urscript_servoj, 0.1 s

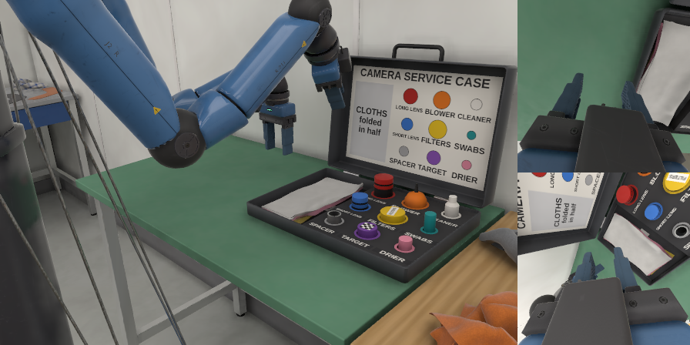R joints -23 25 105 19 -96 48, 575 73 284, 35 50 -79, -18 -79 -58, 31. L joints 13 10 101 0 -111 20, 478 308 106, 0 0 -100, 54 -84 0, 60. Torso joints 736. Base. Camera 315 -881 498, 8 93 -36, 99 -11 -6
servoj([-0.4031, 0.4305, 1.8354, 0.3291, -1.6767, 0.8325]) # right
rq_move(170) # right
servoj([0.2283, 0.1756, 1.7653, -0.0002, -1.9429, 0.3418]) # left
rq_move(91) # left
set_torso([0.736])
set_base([0.000, 0.000, 0.0000])

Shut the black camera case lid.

servoj([-0.4026, 0.4803, 1.8275, 0.3164, -1.6262, 0.9600]) # right
servoj([0.2804, 0.1352, 1.8190, -0.0029, -1.9592, 0.2527]) # left
rq_move(83) # left
set_base([0.000, 0.000, -0.0005])
